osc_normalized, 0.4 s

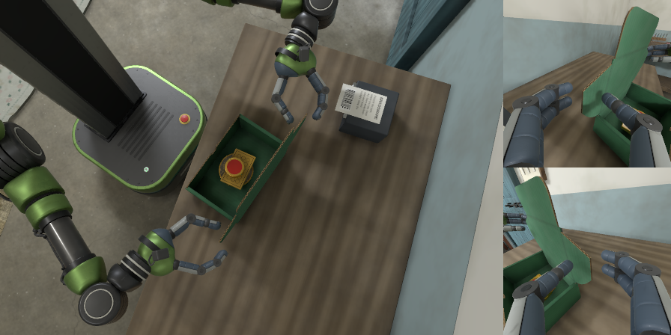R 626 -167 174, 66 70 -26, 73 -69 0, 41, tips 0 -30 146, 12 29 147, -12 29 147. L 625 163 173, 67 -70 -26, -72 -69 -1, 43, tips 0 30 146, 12 -29 147, -12 -29 147. Base. Camera 695 -127 929, -12 16 -98, 82 57 -1

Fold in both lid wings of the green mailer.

[0.023, 0.086, -0.001, 0.001, 0.001, 0.092, 0.59, 0.000, 0.037, 0.000, 0.000, -0.041, 0.000, 0.000, -0.035, 0.000, 0.026, -0.087, 0.000, -0.001, -0.002, -0.093, 0.58, 0.000, -0.036, 0.000, 0.000, 0.041, 0.000, 0.000, 0.045, 0.000, 0.000, 0.000, 0.000]
